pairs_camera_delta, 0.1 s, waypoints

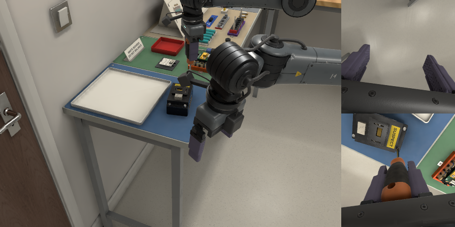R 74 -213 1125, 1 76 64, -28 -61 74, 34. L 90 62 691, -7 68 73, 74 -46 49, 94. Base. Camera 742, -1 -77 -64

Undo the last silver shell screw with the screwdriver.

R: position x=+0 y=+0 z=+2 rotation rx=+0.1 ry=+0.6 rz=+0.3 grip=-34 | L: position x=+0 y=+0 z=+0 | base forward=+0 left=+0 turn_left=+0.0
